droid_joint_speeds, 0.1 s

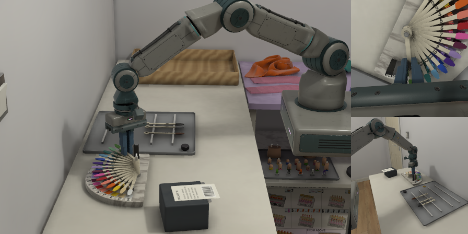R joints -30 59 -13 68 13 55 69, 657 254 77, 0 0 -100, 80 60 0, 7. Torso joints 534. Base. Camera 434 1792 806, 5 -93 -37, -100 -5 0

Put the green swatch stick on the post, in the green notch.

[0.00, -0.01, 0.00, 0.02, 0.00, -0.01, 0.00, 0.80, 0.000, 0.000, 0.000, 0.00]
